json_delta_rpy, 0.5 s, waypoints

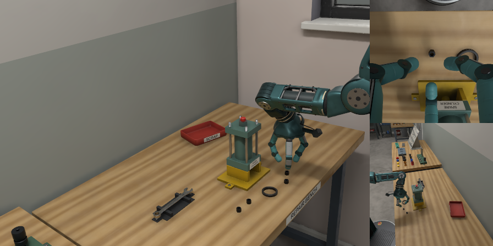R 384 114 86, 0 0 -100, 1 100 0, 42, tips 0 -29 152, 25 15 153, -25 14 152. Base. Camera -562 748 729, 87 -28 -41, -33 -94 -7

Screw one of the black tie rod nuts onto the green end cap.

{"arm": {"position": {"x": -0.5, "y": 0.1, "z": -14.5}, "rotation": {"roll": 0.0, "pitch": -0.1, "yaw": -5.7}, "grip": 0.29, "thumb": {"thumb_x": 0.0, "thumb_y": -0.1, "thumb_z": 0.0}, "index": {"index_x": 0.1, "index_y": -0.3, "index_z": 0.1}, "middle": {"middle_x": -0.2, "middle_y": 0.1, "middle_z": 0.8}}}
